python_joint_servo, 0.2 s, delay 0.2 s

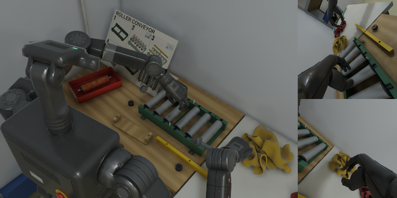R joints -12 50 24 136 33 -76 28, 393 -409 137, 26 -13 -96, 95 -15 28, 26, tips 15 26 124, 23 67 126, 6 67 126, -10 40 66, -21 39 59. L joints 97 11 -107 76 112 -36 -45, 526 -100 105, 27 -4 -96, 9 100 -1, 30, tips 15 -24 124, 24 -69 126, 6 -71 125, -10 -40 66, -21 -39 59. Torso joints 277. Base. Camera -247 -435 1026, 58 36 -73, 54 -84 1
right.servo_j([-0.205, 0.878, 0.426, 2.378, 0.576, -1.326, 0.496])
right.gripper.move(0.026)
right.move_thumb(0.015, 0.026, 0.124)
right.move_index(0.023, 0.067, 0.126)
right.move_middle(0.006, 0.067, 0.126)
right.move_ring(-0.010, 0.040, 0.066)
right.move_little(-0.021, 0.039, 0.059)
left.servo_j([1.692, 0.190, -1.872, 1.331, 1.948, -0.625, -0.785])
left.gripper.move(0.030)
left.move_thumb(0.015, -0.024, 0.124)
left.move_index(0.024, -0.069, 0.126)
left.move_middle(0.006, -0.071, 0.125)
left.move_ring(-0.010, -0.040, 0.066)
left.move_little(-0.021, -0.039, 0.059)
torso.move(0.277)
base.move(0.000, 0.000, 0.000)

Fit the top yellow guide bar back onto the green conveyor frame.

right.servo_j([-0.209, 0.880, 0.428, 2.381, 0.585, -1.337, 0.498])
right.gripper.move(0.028)
right.move_index(0.023, 0.068, 0.126)
right.move_middle(0.006, 0.068, 0.126)
left.servo_j([1.900, 0.145, -2.095, 1.558, 1.579, -0.413, 0.080])
left.gripper.move(0.028)
left.move_thumb(0.014, -0.025, 0.124)
left.move_index(0.023, -0.068, 0.125)
left.move_middle(0.006, -0.069, 0.125)
left.move_ring(-0.010, -0.041, 0.066)
left.move_little(-0.021, -0.039, 0.060)
